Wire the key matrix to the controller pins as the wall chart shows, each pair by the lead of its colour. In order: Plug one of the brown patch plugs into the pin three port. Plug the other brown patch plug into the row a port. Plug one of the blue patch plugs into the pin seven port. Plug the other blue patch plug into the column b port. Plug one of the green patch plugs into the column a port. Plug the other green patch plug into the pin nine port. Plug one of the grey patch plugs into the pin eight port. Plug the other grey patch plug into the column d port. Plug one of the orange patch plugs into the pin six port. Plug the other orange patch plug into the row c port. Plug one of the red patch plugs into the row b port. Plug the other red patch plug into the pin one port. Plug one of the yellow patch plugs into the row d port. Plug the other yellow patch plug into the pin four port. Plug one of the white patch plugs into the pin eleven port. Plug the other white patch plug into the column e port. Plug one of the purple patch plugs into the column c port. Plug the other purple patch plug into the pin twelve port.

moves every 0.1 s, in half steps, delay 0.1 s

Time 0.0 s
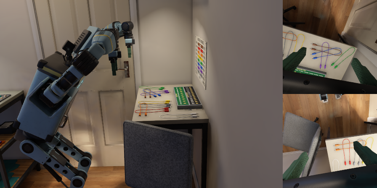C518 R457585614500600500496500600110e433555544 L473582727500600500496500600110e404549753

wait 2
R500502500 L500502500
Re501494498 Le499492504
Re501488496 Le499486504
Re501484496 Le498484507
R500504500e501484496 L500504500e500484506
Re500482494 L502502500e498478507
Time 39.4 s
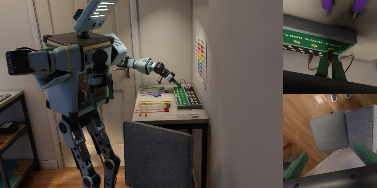C518 R451600528500600500552500585110e381541496 L567648730572570497504500600011e456598758

L500510500
L500518500501500504500
L500522500
L499526502500500506500
L499530502500500508500
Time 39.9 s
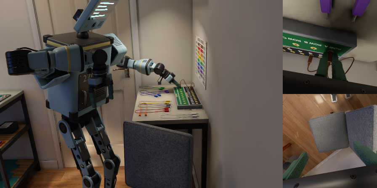C518 R451600528500600500552500586110e381541496 L567650730571570498504500600011e457599758

L499536502
L499538502
L499536502
L499528502
L499518502500500508500
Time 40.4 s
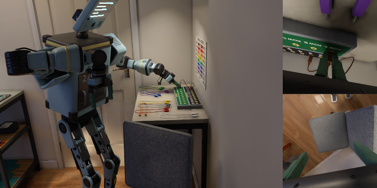C518 R451600528500600500552500586110e381542496 L567650730572569497504500600011e457599758

L500508500499500504500
L500500500500500502500
L500498500
hold
hold
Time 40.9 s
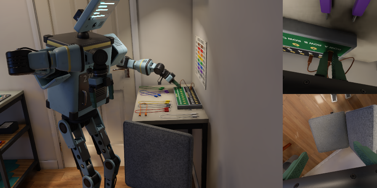C518 R452600528500600500552500585110e381542496 L567650730571570497504500600011e456599758

hold
L500498500500500500511
hold
hold
hold
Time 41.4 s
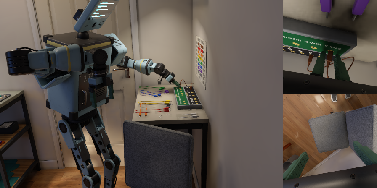C518 R451600528500600500552500585110e381541496 L567649730571570497504500600022e456599758

L498498500
L487482499
L473464501498498500500
L456450499484490502500
L445442495466478504500e441506505
L438444493452468508500
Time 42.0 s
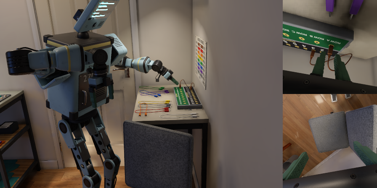C518 R452600528500600500552500585110e381541496 L561642730571570496501505600022e450599759

L436452491441462511500
L437464489436458514500
R500500500 L439474487434456517500
L438482485435456519500
L438488485437456522500e450530473
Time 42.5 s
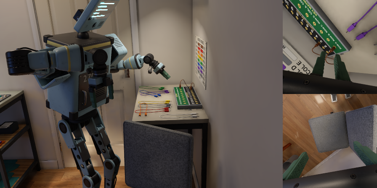C518 R451600528500600500552500586110e381542496 L544629727568572482464553576022e434607755

L440496484438456524500e454526472
L440504484438456526500
L443512486439456530500
L444514483440456532500
L446522483440456534500
